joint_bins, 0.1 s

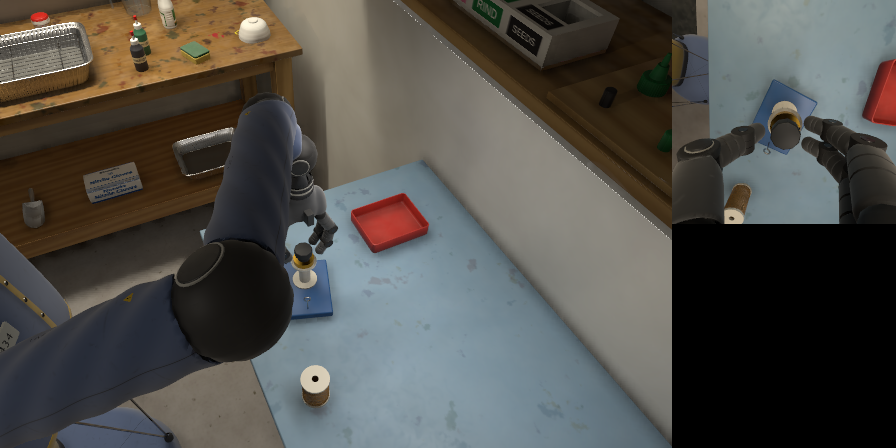R joints 121 8 -106 101 -73 27 163, 689 131 132, 0 1 -100, 94 33 1, 49, tips 0 -36 177, 15 35 178, -15 35 178. Torso joints 556. Base. Camera 612 -594 1017, 14 66 -74, 98 -20 1

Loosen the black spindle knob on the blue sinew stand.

128 128 128 128 128 128 128 65 128 128 128 128 128 128 128 128 128 128 128 128 128
